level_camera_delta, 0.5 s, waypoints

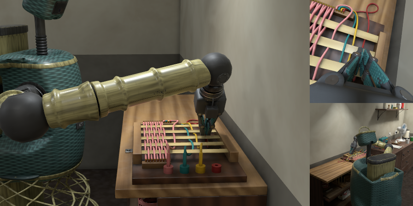R 150 372 1110, -2 86 51, 100 0 5, 4. Base. Camera 432, 0 26 97, 100 0 0

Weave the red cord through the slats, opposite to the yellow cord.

R500500500500500500514 B500500500
